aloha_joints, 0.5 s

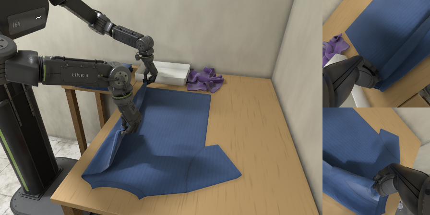R joints 66 33 -87 72 68 -68 43, 555 -183 129, -48 1 -88, 88 -1 -48, 0, tips 12 40 101, 19 48 106, 4 49 105, -10 42 102, -24 44 92. L joints 27 43 -40 80 47 -73 21, 478 312 56, -47 0 -88, -88 1 47, 0, tips 14 -39 102, 17 -50 105, 3 -47 105, -10 -43 102, -24 -44 92. Torso joints 863. Base. Camera 823 -764 612, -20 82 -54, 97 24 0
[0.466, 0.746, -0.691, 1.403, 0.812, -1.270, 0.365, 0.00, 0.014, -0.039, 0.102, 0.017, -0.050, 0.105, 0.003, -0.047, 0.105, -0.010, -0.043, 0.102, -0.024, -0.044, 0.092, 1.157, 0.584, -1.511, 1.259, 1.187, -1.191, 0.743, 0.00, 0.012, 0.040, 0.101, 0.019, 0.048, 0.106, 0.004, 0.049, 0.105, -0.010, 0.042, 0.102, -0.024, 0.044, 0.092, 0.863, 0.000, 0.000, 0.000]

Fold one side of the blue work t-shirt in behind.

[0.497, 0.746, -0.727, 1.380, 0.828, -1.271, 0.370, 0.00, 0.018, -0.071, 0.080, 0.016, -0.027, 0.094, 0.004, -0.037, 0.099, -0.010, -0.043, 0.102, -0.023, -0.044, 0.092, 1.156, 0.552, -1.508, 1.194, 1.199, -1.185, 0.706, 0.00, 0.019, 0.069, 0.080, 0.016, 0.025, 0.093, 0.004, 0.036, 0.099, -0.010, 0.042, 0.102, -0.023, 0.044, 0.092, 0.863, 0.000, 0.000, 0.000]
